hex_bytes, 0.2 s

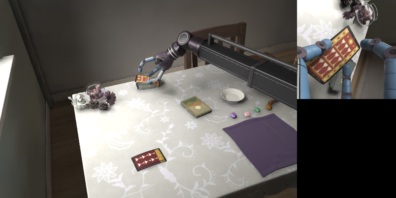R -45 637 1060, -75 66 4, -27 -35 90, 59, tips 0 -38 147, 32 18 147, -32 19 147. Camera 779, -3 59 81, 100 6 0

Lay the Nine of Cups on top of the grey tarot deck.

6D29A78667EE7368689BB80080E7F9800800800800800800
